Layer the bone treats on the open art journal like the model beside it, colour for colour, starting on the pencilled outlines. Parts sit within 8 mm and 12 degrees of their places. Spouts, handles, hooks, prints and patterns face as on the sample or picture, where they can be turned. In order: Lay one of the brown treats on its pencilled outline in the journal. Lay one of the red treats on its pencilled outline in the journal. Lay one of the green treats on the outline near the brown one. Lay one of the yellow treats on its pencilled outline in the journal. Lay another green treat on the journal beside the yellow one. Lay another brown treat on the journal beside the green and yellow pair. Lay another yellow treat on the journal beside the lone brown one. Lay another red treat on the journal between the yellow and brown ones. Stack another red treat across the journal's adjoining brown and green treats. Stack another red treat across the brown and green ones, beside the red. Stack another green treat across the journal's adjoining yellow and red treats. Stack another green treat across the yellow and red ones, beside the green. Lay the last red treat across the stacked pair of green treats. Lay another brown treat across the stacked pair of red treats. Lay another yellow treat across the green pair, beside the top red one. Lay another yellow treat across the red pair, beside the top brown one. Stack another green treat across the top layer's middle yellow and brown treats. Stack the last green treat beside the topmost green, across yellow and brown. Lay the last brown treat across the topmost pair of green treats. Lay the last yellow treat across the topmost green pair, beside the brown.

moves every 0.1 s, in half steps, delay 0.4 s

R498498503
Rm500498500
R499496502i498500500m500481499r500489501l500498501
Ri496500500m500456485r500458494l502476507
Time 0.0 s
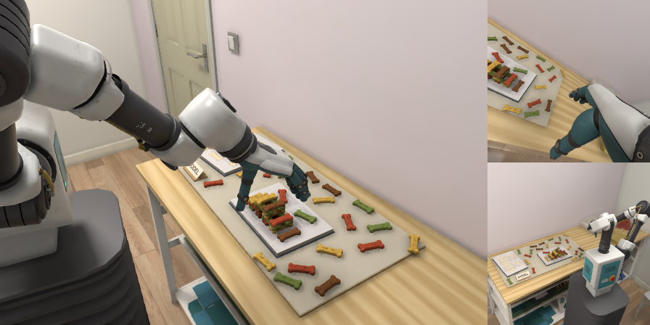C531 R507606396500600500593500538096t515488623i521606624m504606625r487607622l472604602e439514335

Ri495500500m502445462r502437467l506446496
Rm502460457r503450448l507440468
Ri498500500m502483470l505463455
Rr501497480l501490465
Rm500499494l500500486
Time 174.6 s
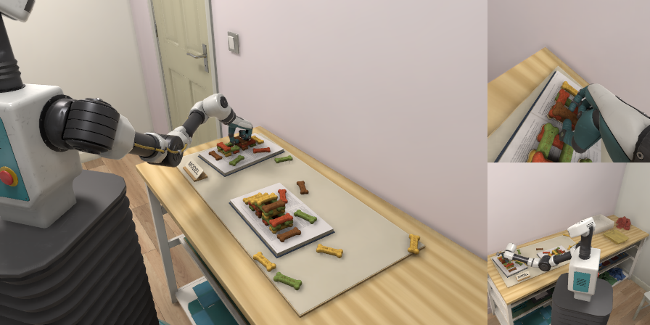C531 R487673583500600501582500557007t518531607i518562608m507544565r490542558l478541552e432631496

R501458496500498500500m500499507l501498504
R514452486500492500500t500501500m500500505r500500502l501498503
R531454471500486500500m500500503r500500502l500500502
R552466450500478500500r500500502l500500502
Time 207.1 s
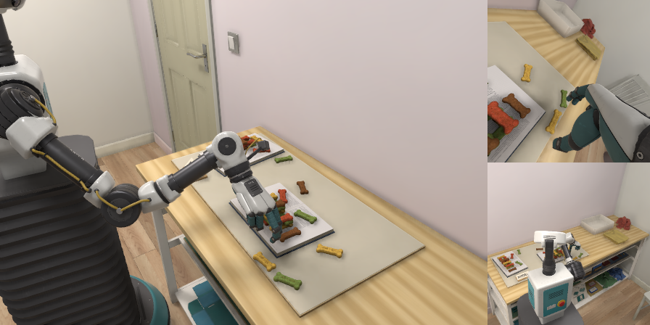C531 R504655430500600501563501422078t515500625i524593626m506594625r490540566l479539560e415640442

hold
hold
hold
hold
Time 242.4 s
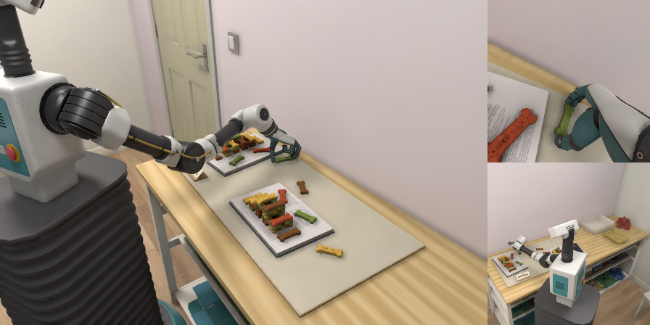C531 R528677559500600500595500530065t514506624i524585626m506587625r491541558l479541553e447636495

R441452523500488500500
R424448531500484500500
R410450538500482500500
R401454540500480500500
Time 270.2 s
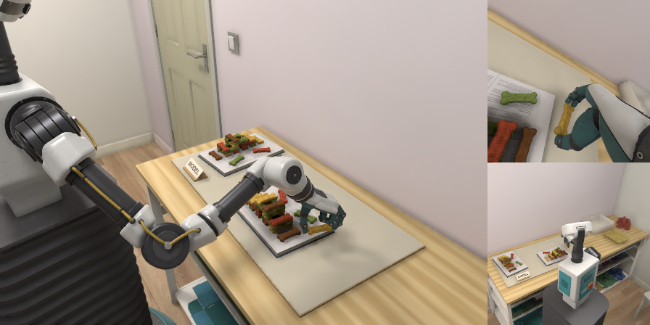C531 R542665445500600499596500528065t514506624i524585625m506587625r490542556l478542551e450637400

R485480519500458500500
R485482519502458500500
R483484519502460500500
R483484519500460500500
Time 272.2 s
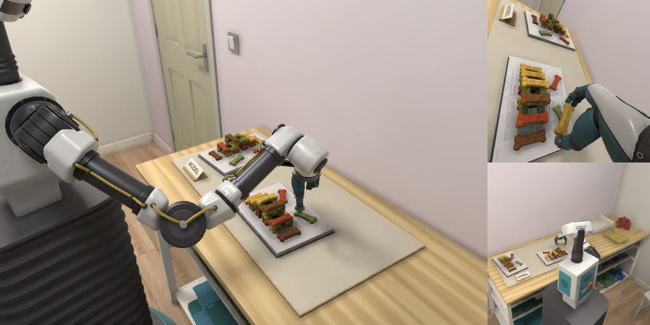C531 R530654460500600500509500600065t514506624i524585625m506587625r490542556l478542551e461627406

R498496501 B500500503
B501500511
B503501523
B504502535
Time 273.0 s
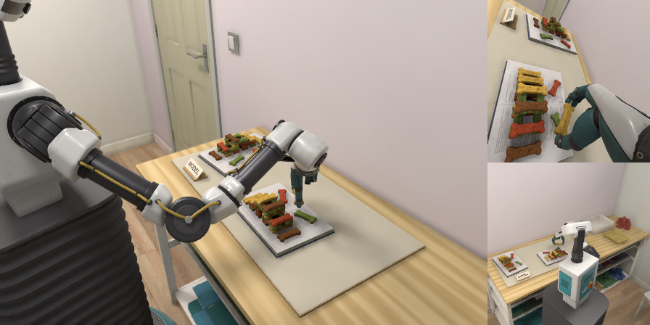C531 R530654469500600500504500600065t514506624i524585625m506587625r490542556l478542551e463627410

B508504575
B509503578
R497496498 B509503577
B508504577
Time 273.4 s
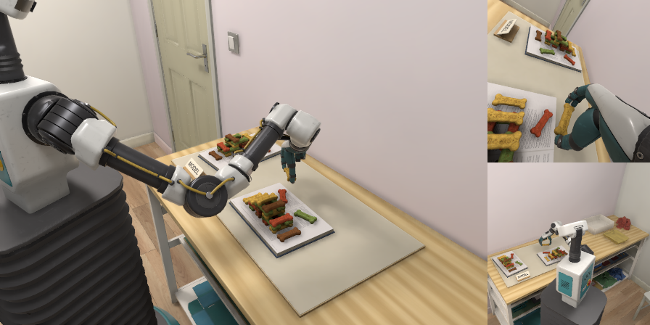C531 R526654501499600500487500599065t514506624i524585625m506587625r490542556l478542551e469627429

B507504573
B507503568
B507502561
B506502552
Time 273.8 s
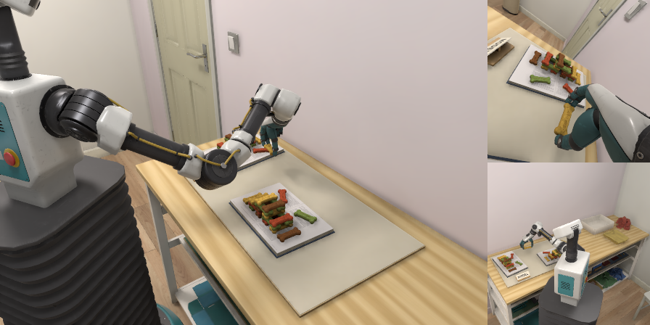C531 R512654542499600500464500593065t514506624i524585625m506587625r490542556l478542551e473627459

B505502541
B503502529
B502501517
hold
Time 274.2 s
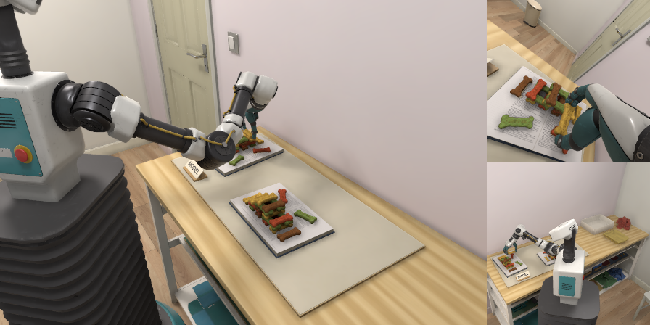C531 R493654573500600499447500585065t514506624i524585625m506587625r490542556l478542551e471627485

hold
hold
hold
hold
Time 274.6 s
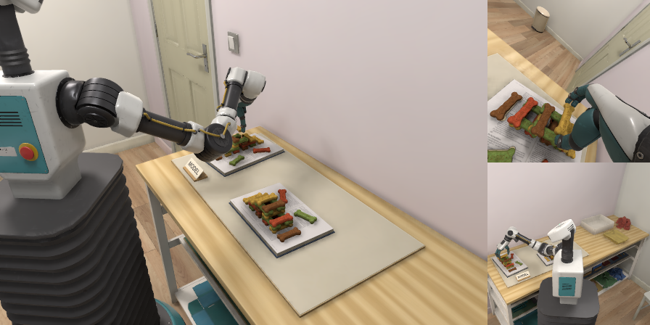C531 R483654585500600499440500580065t514506624i524585625m506587625r490542556l478542551e468627497

R504508495
R511520492502502499500
R513530491
R508528494
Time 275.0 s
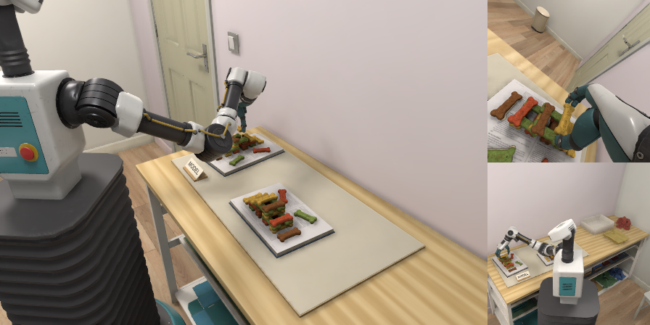C531 R484654584500600500441500580065t514506624i524585625m506587625r490542556l478542551e468627497

R501522497
R497514499
hold
hold
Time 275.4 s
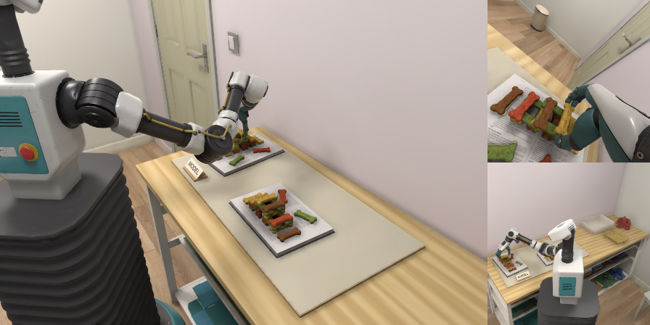C531 R486659583500600500441500581065t514506624i524585625m506587625r490542556l478542551e469627496

R498496497
hold
hold
Rt501507500i500495500m500499500
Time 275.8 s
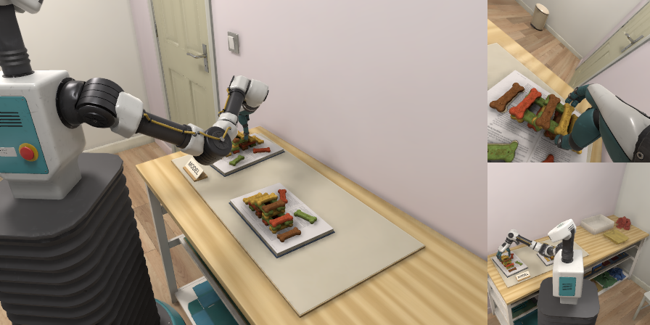C531 R486662583500600500441500581065t514506624i524585625m506587625r490542556l478542551e468628495

R497494499t499500500i500499500m500499500
R497492499t500498500i500502500m500502500
Rt500496500i500504500m500505500
R498486497t501496500i500507500m500506500r500499502l500499501
R498478497m500504500r500497503l501497503
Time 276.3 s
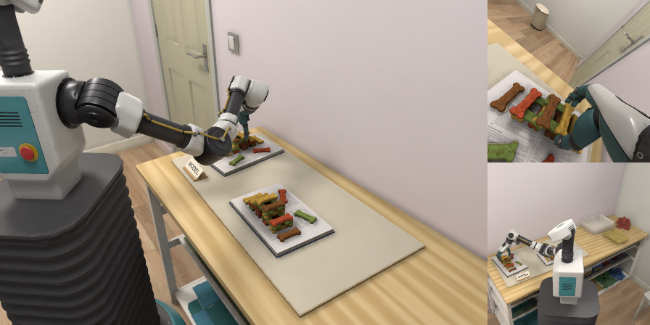C531 R486662583500600500441500581065t514506624i524585625m506587625r490542556l478542551e468628495

R498460497t501499500r500499506l500499504
R496444498r500499504l500499503
R491428494i499500500r500500503l500501504
R481424486r500500502l501499504
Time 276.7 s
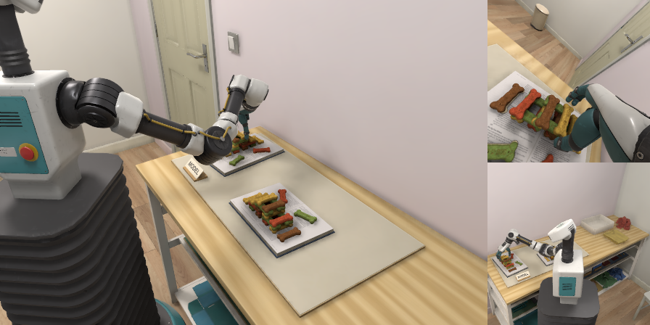C531 R486661583500600500441500581075t514502624i524591625m506592625r490542557l478541551e468628495

R461422476r500500502l501499504
R443428464r500500502
R432440455r500500502
R428454453r500500502
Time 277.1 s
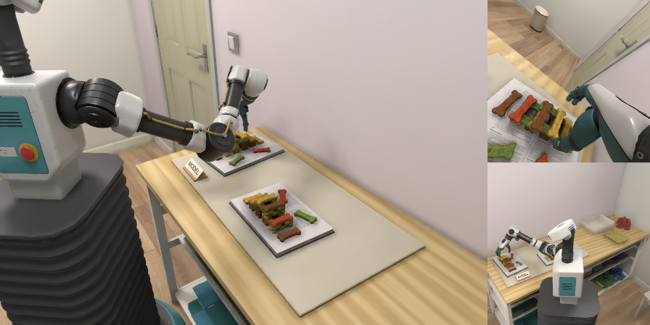C531 R485650583500600500441500581077t515501624i524593625m506593625r490540562l478540556e470625495

R438474460
R453488471
R473496485
hold
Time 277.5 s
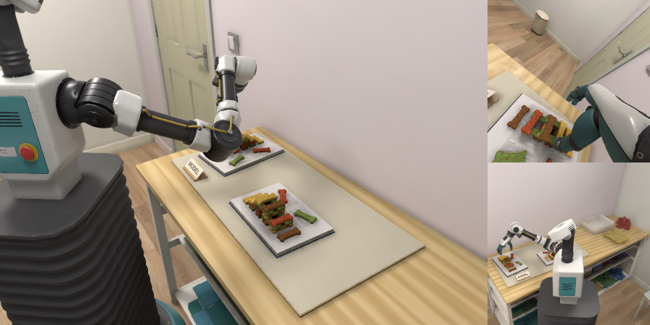C531 R475638576501600500441500581077t515501624i523593625m506593625r490540565l479539560e476620487

hold
hold
hold
hold
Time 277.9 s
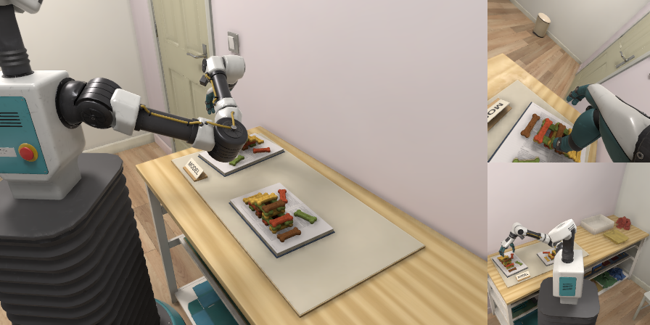C531 R467636571500600500441500581077t515501624i523593625m506593625r490540566l479539560e481615478

R498496501
hold
hold
R499496498
hold
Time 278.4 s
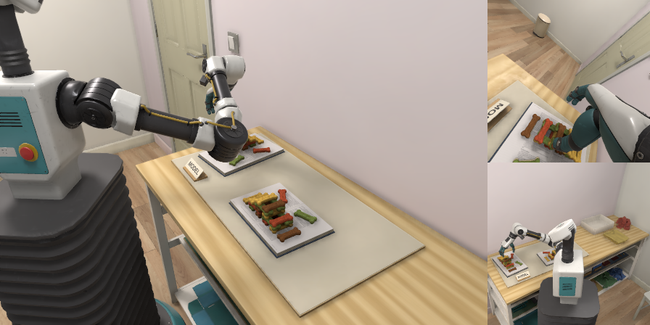C531 R467636571500600500441500581077t515501624i523593625m506593625r490540566l479539560e481615478

hold
hold
hold
hold
hold
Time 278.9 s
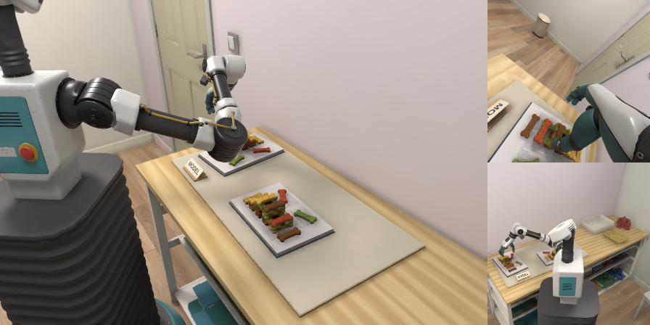C531 R467636571500600500441500581077t515501624i523593625m506593625r490540566l479539560e481615478

hold
hold
hold
hold
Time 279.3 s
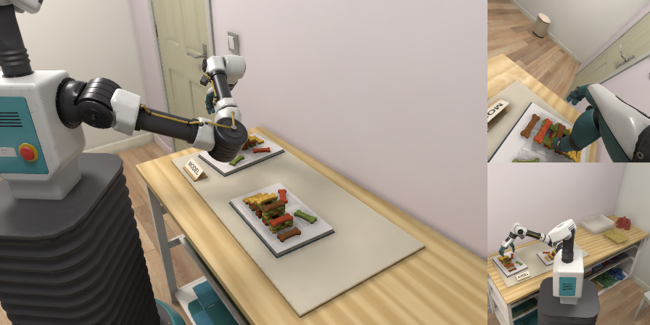C531 R467636571500600500441500581077t515501624i523593625m506593625r490540566l479539560e481615478

hold
hold
hold
hold
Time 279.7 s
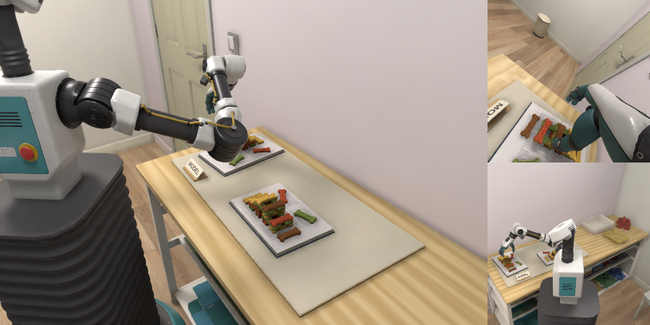C531 R467636571500600500441500581077t515501624i523593625m506593625r490540566l479539560e481615478

done
